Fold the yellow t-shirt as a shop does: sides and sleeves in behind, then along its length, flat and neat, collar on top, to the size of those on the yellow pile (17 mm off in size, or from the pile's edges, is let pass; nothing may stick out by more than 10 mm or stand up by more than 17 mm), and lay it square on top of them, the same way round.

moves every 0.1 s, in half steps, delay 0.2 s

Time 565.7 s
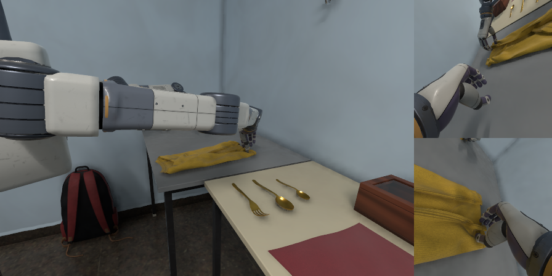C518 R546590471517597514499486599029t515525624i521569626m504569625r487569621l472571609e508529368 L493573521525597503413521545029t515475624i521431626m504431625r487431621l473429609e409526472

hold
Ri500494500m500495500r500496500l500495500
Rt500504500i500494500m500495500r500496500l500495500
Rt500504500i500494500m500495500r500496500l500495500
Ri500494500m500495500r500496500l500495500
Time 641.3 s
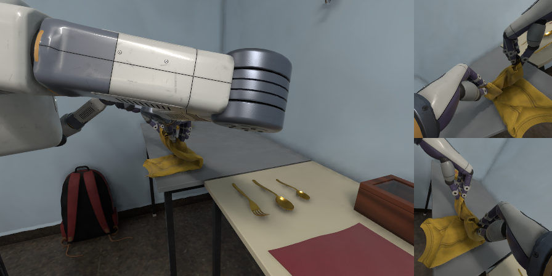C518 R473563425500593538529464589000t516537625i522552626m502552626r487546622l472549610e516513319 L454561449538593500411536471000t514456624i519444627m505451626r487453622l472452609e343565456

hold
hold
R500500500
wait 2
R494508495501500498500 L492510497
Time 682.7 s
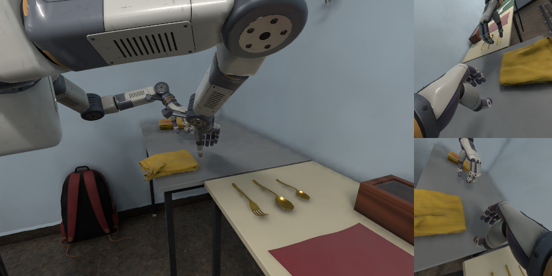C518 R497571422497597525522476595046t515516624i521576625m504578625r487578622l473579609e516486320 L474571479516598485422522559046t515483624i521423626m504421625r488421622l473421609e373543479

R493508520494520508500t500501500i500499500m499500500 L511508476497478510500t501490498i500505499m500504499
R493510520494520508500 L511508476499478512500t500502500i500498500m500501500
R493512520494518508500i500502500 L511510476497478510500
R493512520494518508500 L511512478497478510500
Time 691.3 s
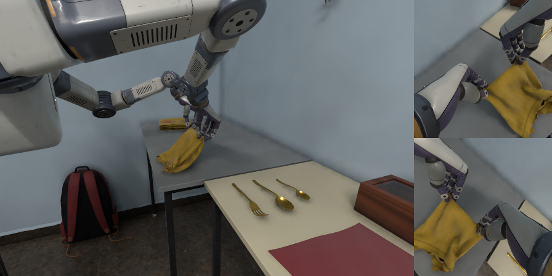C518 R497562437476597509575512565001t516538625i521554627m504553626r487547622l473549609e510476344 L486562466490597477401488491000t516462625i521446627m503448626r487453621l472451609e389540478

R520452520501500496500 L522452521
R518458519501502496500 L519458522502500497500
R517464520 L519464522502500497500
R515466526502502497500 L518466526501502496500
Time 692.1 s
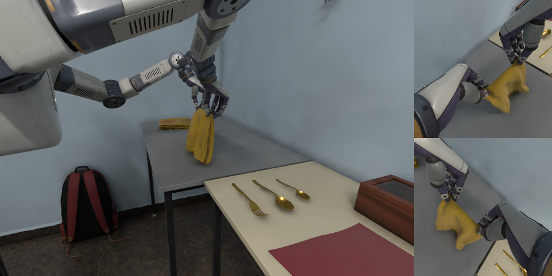C518 R506544446482598511577507564000t516538625i521554627m504553626r487547622l473549609e507469347 L495543475495598479400493494000t516462625i521446627m503448626r487453621l472451609e399529479

R503480550503502492500 L504480551503502492500
R498484549 L500484550
R496490545502502494500 L497490548504500495500
R494496541 L494496541502502497500
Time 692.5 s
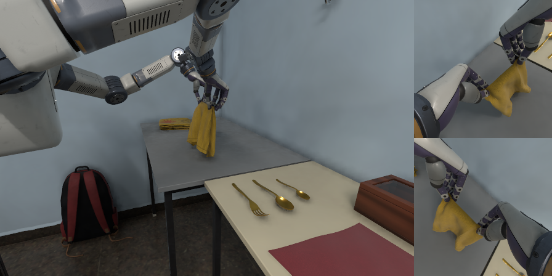C518 R507538458487598513578502563000t516538625i521554627m504553626r487547622l473549609e502468357 L496538487499598481400499495000t516462625i521446627m503448626r487453621l472451609e400524481

R492498537502502497500 L493498540502502497500
R491500536502502497500 L492498537501500496500
R492500534 L491500536501500496500
R490500533501500496500 L491502536
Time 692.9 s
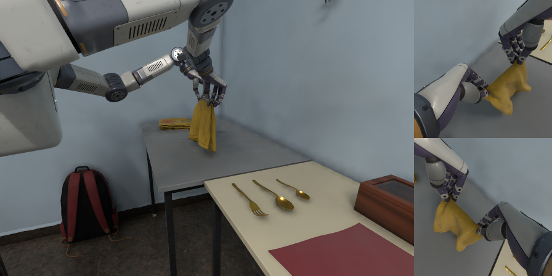C518 R506537467490598514579499562000t516538625i521554627m504553626r487547622l473549609e498470364 L495537496502598482400501496000t516462625i521446627m503448626r487453621l472451609e400522482

R490500533e477504533 L493500535501502498500
R492500534502502497500 L492500534502502497500
R490500533e484518528 L490500533
R489500532e488530529 L490502533
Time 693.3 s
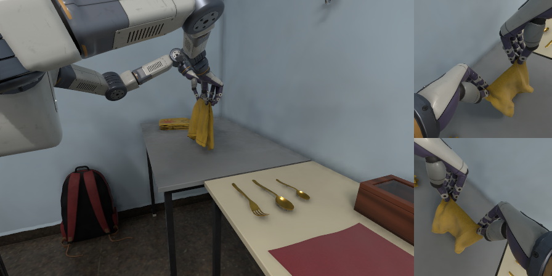C518 R504537475492599515579497561000t516538625i521554627m504553626r487547622l473549609e493472371 L494537504504598483400503497000t516462625i521446627m503448626r487453621l472451609e399521482

R491502531500502497500e489536524 L491500531501502498500
R491502531e487536523 L491502531
R489502527e487532523 L491502528
R492500517 L494500518
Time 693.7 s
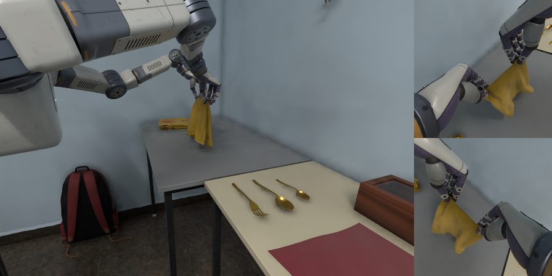C518 R502537481494599516580496560000t516538625i521554627m504553626r487547622l473549609e491479377 L492537511505598483400505498000t516462625i521446627m503448626r487453621l472451609e399519483

hold
hold
hold
R503500500
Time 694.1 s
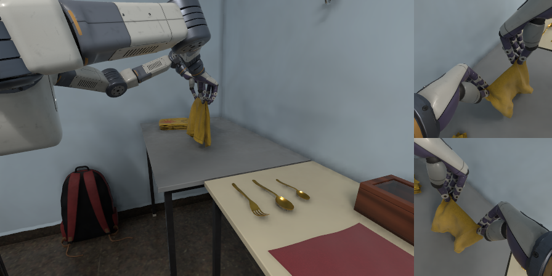C518 R500537485494599516580495560000t516538625i521554627m504553626r487547622l473549609e489481379 L491537514505598483400505498000t516462625i521446627m503448626r487453621l472451609e399518483

hold
hold
hold
hold
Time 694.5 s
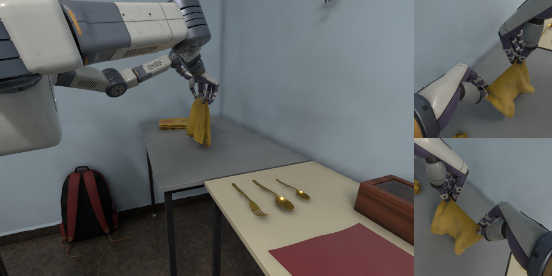C518 R500537485494599516580495560000t516538625i521554627m504553626r487547622l473549609e489482379 L491537514505599484400505498000t516462625i521446627m503448626r487453621l472451609e399518483

hold
hold
hold
hold
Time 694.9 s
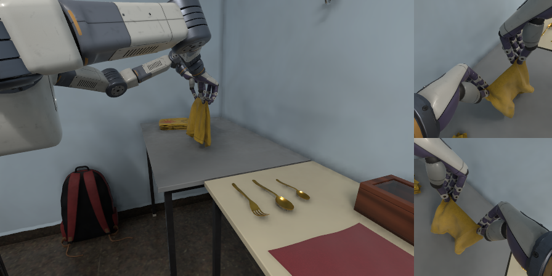C518 R500537485494599516580495560000t516538625i521554627m504553626r487547622l473549609e489482379 L491537514505599484400505498000t516462625i521446627m503448626r487453621l472451609e399518483

hold
hold
hold
hold
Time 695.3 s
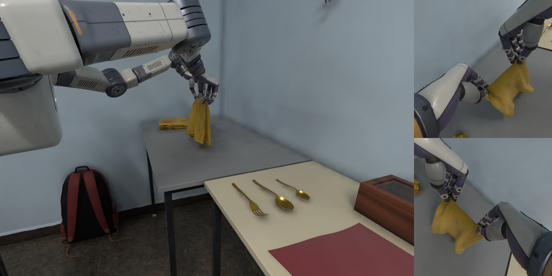C518 R500537485494599516580495560000t516538625i521554627m504553626r487547622l473549609e489482379 L491537514505599484400505498000t516462625i521446627m503448626r487453621l472451609e399518483

hold
hold
R497508498501500498500 L496508499500500497500
R492516497502500497500e507512498 L491516498501500496500
R488520496502500494500e508518496 L488518499502500494500
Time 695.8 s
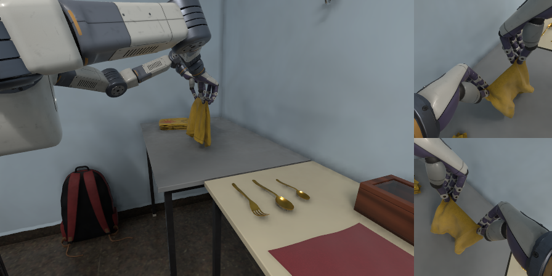C518 R500538485494599516580495560000t516538625i521554627m504553626r487547622l473549609e490482379 L491537514505599484400505498000t516462625i521446627m503448626r487453621l472451609e399519483

R486518495502500494500e508516496 L488518496502500494500
R485518494502500494500e507514498 L486518495502500494500
R484516495503500492500e505512496 L484516495502500494500
R482516494503500492500e504512498 L481516496503500492500e461522505
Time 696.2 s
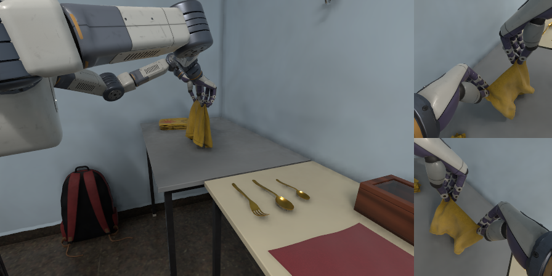C518 R498542484498598518579491560000t516538625i521554627m504553626r487547622l473549609e491485378 L489542513509598485400509498000t516462625i521446627m503448626r487453621l472451609e393524484

R479516492502500491500e504512498 L478516493503500490500
R476514492503500490500e504520501 L474514491503500490500
R473512492503500490500e504526501 L472512491503500490500
R471514488503500490500e504530501 L472512491503500490500
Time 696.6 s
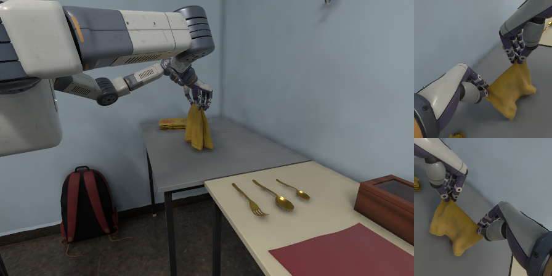C518 R495545483503598519579486560000t516538625i521554627m504553626r487547622l473549609e492487377 L485545512515598487401514498000t516462625i521446627m503448626r487453621l472451609e386528484

R470516487504500488500e504528498 L470514490504500488500
R468516489504500488500e500532503 L467516490504500488500
R467514490504500488500e499538504 L467516490504500488500
R467518490504500488500 L467518490504500488500
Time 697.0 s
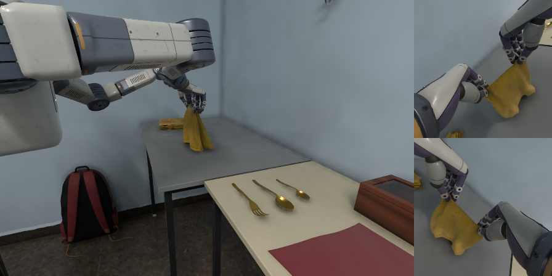C518 R488548480513597523577476559000t516539625i521554627m504553626r487547622l473549609e493495377 L479548510524597490403524499000t516462625i521445627m503448626r487453621l472451609e373536484

R468522489504500488500e496542502 L467520490503500490500
R468522489504500488500e494550505 L467520490503500490500
R468524489503500490500e491550506 L468522489504502488500
R468522489504500488500e488548506 L468524489504502488500
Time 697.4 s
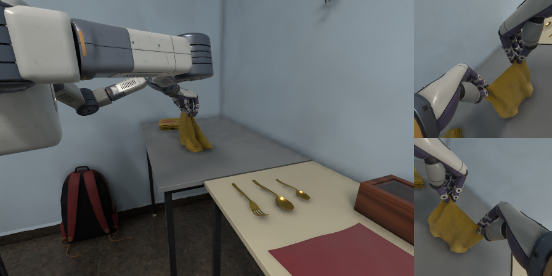C518 R482552478521594526574468559000t516539625i521554627m504553626r487547622l473549609e492504378 L472551507532595493405532500000t516461625i521445627m503448626r487453621l472451609e361540482

R468524489504500488500e488548503 L467524490503500490500
R467528487503500490500e483556502 L466526489503500490500
R468528489503500490500e483550502 L467526490503500490500
R468530489503500490500e482550501 L469530491503500490500
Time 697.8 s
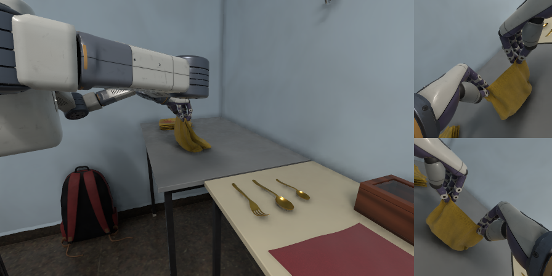C518 R475557476529591528571460557000t516539625i521554627m504554626r487547622l473549609e489514379 L465557505540592496408540501000t516461625i521445627m503448626r487453621l472451609e350543478

R468532489503500490500e477556500 L467534490502500491500
R467532490503500492500e476554499 L468532489503500492500
R468536489503500492500e474554498 L468534489503500492500
R468538489503500492500e474554495 L468538489503500492500
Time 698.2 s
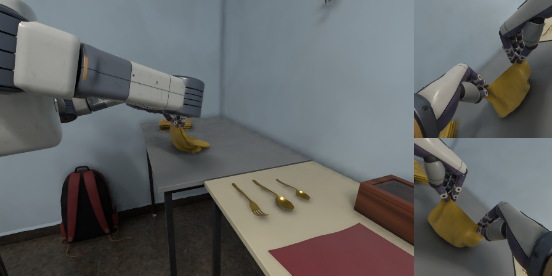C518 R469562474535589530569454557000t516539625i521554627m504554626r487547622l473549609e486523379 L459562503546589497411546502000t516461625i521445627m503448626r487453621l472451609e343546475

R470538490503500492500e470556493 L469538491503500492500
R472538491503500492500e469554491 L470536490502500494500
R473538489500500493500e469550491 L472536491502500494500
R471538488500500493500e467548490 L472538491502500494500
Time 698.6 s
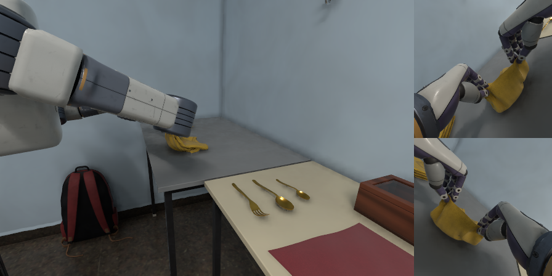C518 R462571471540586532566449555000t516539625i521554627m504554626r487547622l473549609e479537377 L452571501551586500414551503000t516461625i521445627m503448626r487453621l472451609e333549468

R473536489502500494500e466548489 L472538491502500494500
R474536491502500494500e465548486 L473538489502500494500
R474536491502500494500e464546485 L474538491501500496500
R476534492e464542485 L476534492501500496500
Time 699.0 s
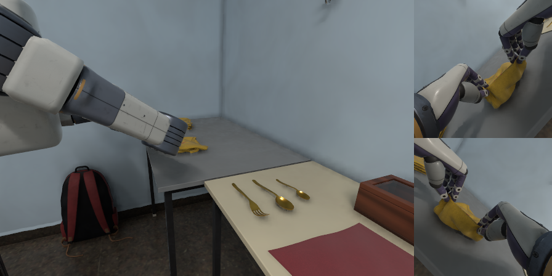C518 R456579469544583533563445555000t516539625i521554627m504554626r487547622l473549609e472548375 L446578499555583501417555504000t516461625i521445627m503448626r487453621l472451609e328554461

R480530493501500498500e466536485 L479530494
R482526494501500498500e472530487 L482526494
R485524494e476524489 L485522496
R488520496e480520490 L488520496
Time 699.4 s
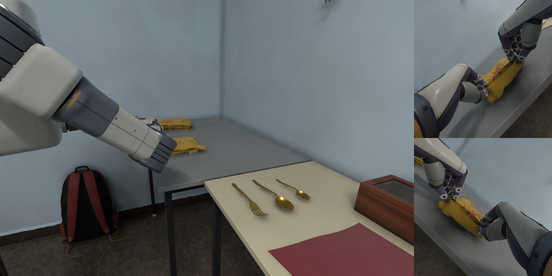C518 R452585468546582534562443554000t516539625i521554627m504554626r487547622l473549609e466554372 L442585497557582502418557504000t516461625i521445627m503448626r487453621l472451609e326557456

R490516497e483516492 L490516497
R494510498e491510496 L494510498
hold
hold
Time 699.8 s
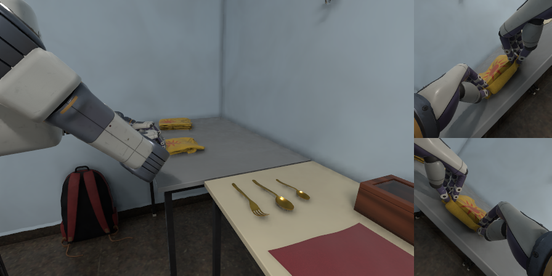C518 R449589467546582534561443554000t516539625i521554627m504554626r487547622l473549609e462559370 L439589496557582502418557504000t516461625i521445627m503448626r487453621l472451609e325559453

hold
R501484498 L500486500
R503468500499500502500 L502470501499500502500
R504460501499500504500 L503460502499500504500
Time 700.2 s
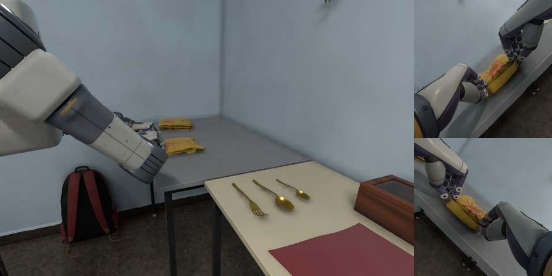C518 R449588467546582534561443554000t516539625i521554627m504554626r487547622l473549609e462559370 L439588496557582501418557504000t516461625i521445627m503448626r487453621l472451609e325558453

R504458501 L506458502
R506456502499500502500 L506456502499500502500
R508456503498500503500 L508456503498500503500
R510452503499502504500e514482511 L509452504499500504500
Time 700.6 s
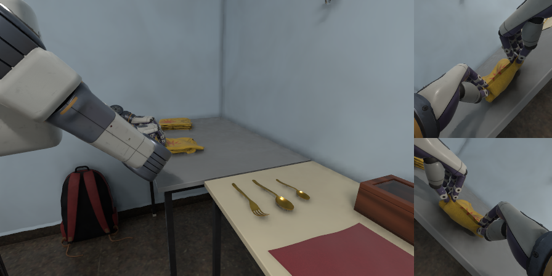C518 R450580467544583534563444555000t516539625i521554627m504554626r487547622l473549609e464557371 L440579496555583501417555504000t516461625i521445627m503448626r487453621l472451609e323553458

R512450504499500504500e516480512 L512450507499500504500
R515448506498500506500e520474513 L517446508499500504500
R520446507498500506500e533456520 L520444507498500506500
R523444510498500506500e542440524 L523444510498500506500
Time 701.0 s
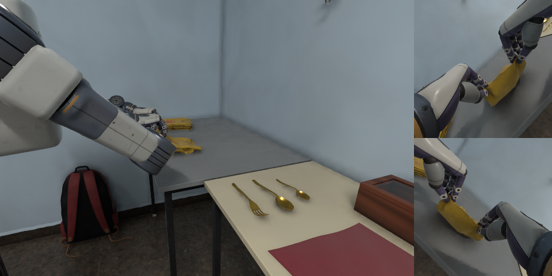C518 R452570468542585533564447555000t516539625i521554627m504554626r487547622l473549609e466554372 L442570497553585500415553503000t516461625i521445627m503448626r487453621l472451609e323547463

R526446509496500505500e545434524 L524446511498500506500
R528448509496500505500e541438519 L526448512498500506500
R530450510498500506500e536442515 L529450512496500505500
R533452513e533444510 L533452513499500504500
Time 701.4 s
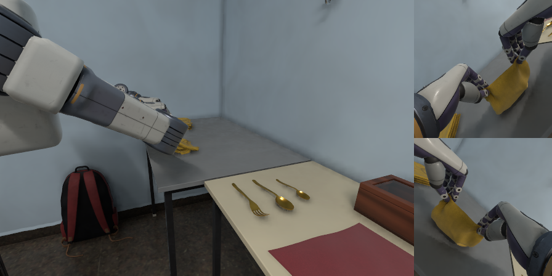C518 R457558470538587531567451556000t516539625i521554627m504554626r487547622l473549609e476539378 L447557499548588499413548502000t516461625i521445627m503448626r487453621l472451609e328539473

R536454512498500506500e532442507 L538454513499500504500
R539458515498500506500e534434505 L541458516498500506500
R545458517498500506500e535428504 L544458518498500506500
R550460517498500506500e532428501 L550460517499500504500
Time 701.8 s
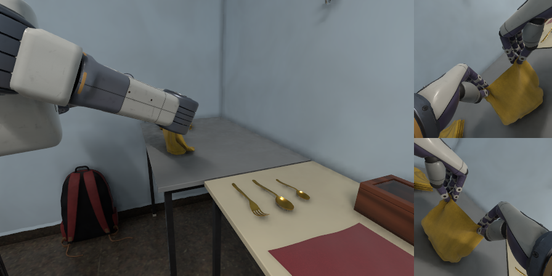C518 R465548473534589530569455557000t516539625i521554627m504554626r487547622l473549609e483527380 L455547502545589497411545502000t516461625i521445627m503448626r487453621l472451609e338537479

R551464519e530428497 L550466517499500504500
R552472517499500504500e525438494 L551472519
R554478518e519460492 L553478520499500502500
R556486519e512480494 L556486519
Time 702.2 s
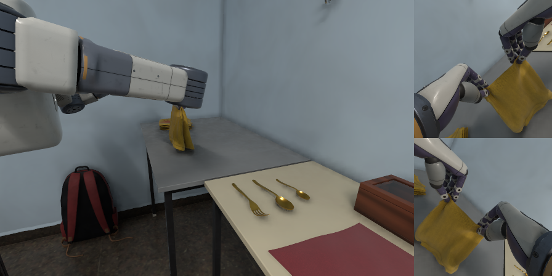C518 R474541477531590529570457557000t516539625i521554627m504554626r487547622l473549609e488515380 L464541506542591496409542501000t516461625i521445627m503448626r487453621l472451609e349536482

R557492521 L557492521
R562494521 L560492523
R564494521 L562492521
R566496522 L562496521
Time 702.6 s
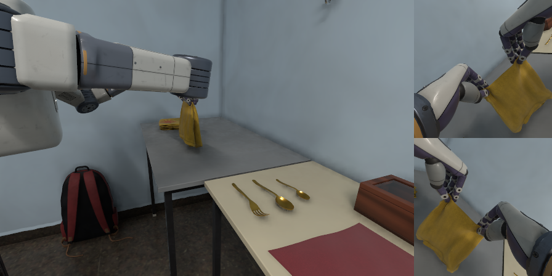C518 R488538482530591529571459557000t516539625i521554627m504554626r487547622l473549609e492509378 L478538511542591495409542501000t516461625i521445627m503448626r487453621l472451609e368535484

R564498521 L562496521
R560498520e501494498 L560498520
R557500518e499490504 L556498519
R551500516 L550498517
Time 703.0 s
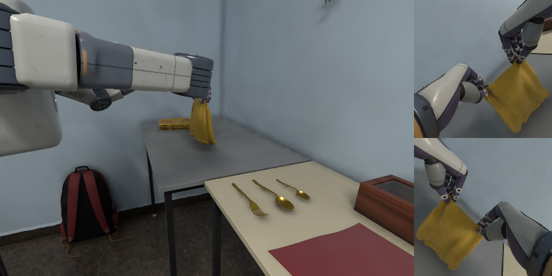C518 R500537486530591529571459557000t516539625i521554627m504554626r487547622l473549609e492508377 L490537515541591495409542501000t516461625i521445627m503448626r487453621l472451609e380533484

R546502515 L544500515
R544502515 L542500514
R542504514500500497500 L542500514501500498500
R540504513501500496500 L539500515
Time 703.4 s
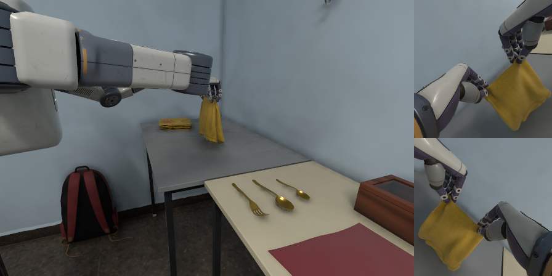C518 R511537490530591529571459557000t516539625i521554627m504554626r487547622l473549609e491507379 L502537519542591496409542501000t516461625i521445627m503448626r487453621l472451609e395527482

R538504513 L536502512501500498500
R534504511 L534502511502500497500
R533506510501500496500 L532502511
R530506510 L529502512502498497500
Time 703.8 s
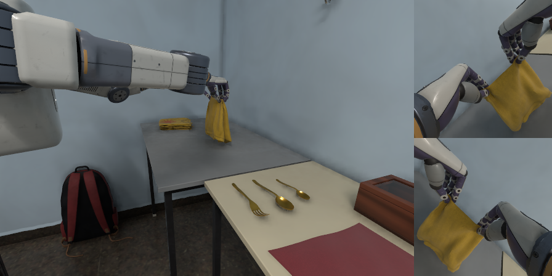C518 R520537492531590529570457557000t516539625i521554627m504554626r487547622l473549609e489506380 L510537522543590496410543502000t516461625i521445627m503448626r487453621l472451609e404522479

R524506508 L526504509
R515504504501500498500 L515504506501500498500
hold
hold
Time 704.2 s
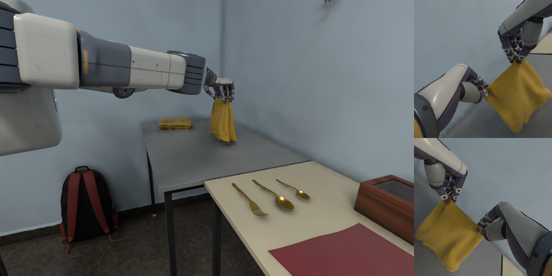C518 R525538494533590530569456557000t516539625i521554627m504554626r487547622l473549609e487507382 L515538524544590497410544502000t516461625i521445627m503448626r487453621l472451609e411517477

hold
hold
hold
hold
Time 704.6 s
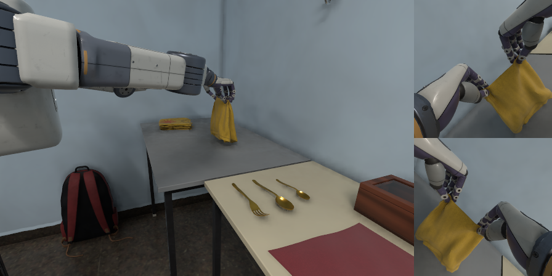C518 R525538494533589530569455557000t516539625i521554627m504554626r487547622l473549609e487507382 L515538524544590497410545502000t516461625i521445627m503448626r487453621l472451609e411517476

hold
hold
hold
hold
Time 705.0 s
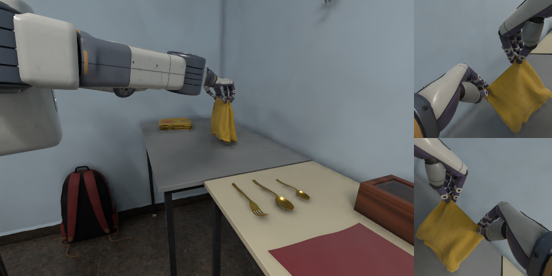C518 R525538494533589530569455557000t516539625i521554627m504554626r487547622l473549609e487507382 L515538524544590497410544502000t516461625i521445627m503448626r487453621l472451609e411517477

hold
hold
hold
hold
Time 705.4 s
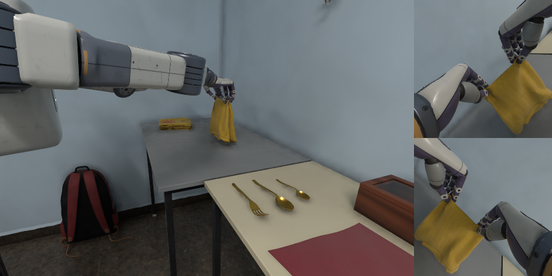C518 R525538494533590530569455557000t516539625i521554627m504554626r487547622l473549609e487507382 L515538524544590497410544502000t516461625i521445627m503448626r487453621l472451609e411517477

hold
hold
hold
hold
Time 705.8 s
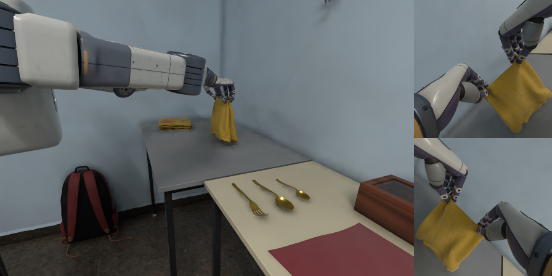C518 R525538494533590530569455557000t516539625i521554627m504554626r487547622l473549609e487507382 L515538524544590497410544502000t516461625i521445627m503448626r487453621l472451609e411517477

hold
hold
R492510497 L492510497
R485520494 L483520492
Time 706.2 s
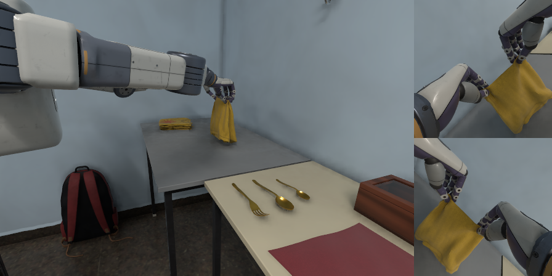C518 R525538494533590530569455557000t516539625i521554627m504554626r487547622l473549609e487507382 L515538524544590497410544502000t516461625i521445627m503448626r487453621l472451609e411517477

R479524492e509510492 L476524492
R474522491e510506490 L472522491
R467518487 L466518489
R459516484 L461514485
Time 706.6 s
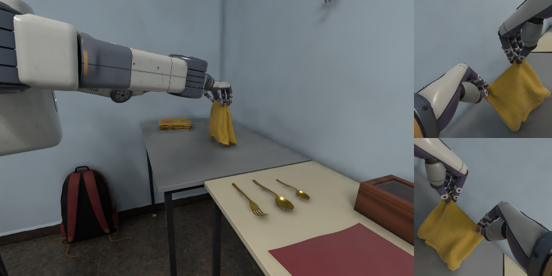C518 R521543493533589530569455557000t516539625i521554627m504554626r487547622l473549609e489509380 L511542522544590497410544502000t516461625i521445627m503448626r487453621l472451609e404525478

R452512481 L452512481e435536513
R444512478 L443512479
R438510476 L437510477
R434510475 L431508475
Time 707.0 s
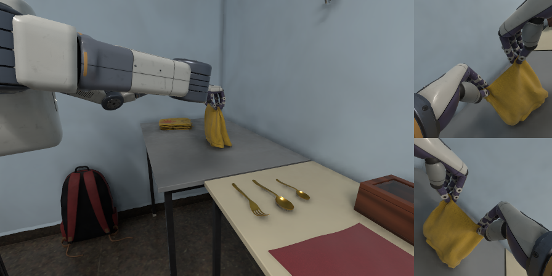C518 R512545489533589530569455557000t516539625i521554627m504554626r487547622l473549609e491511378 L502545518544590498410544502000t516461625i521445627m503448626r487453621l472451609e395532480

R431510472e504508495 L429510474
R428510473e500504500 L428510476
R429510474 L428510476
R434512475 L431510475
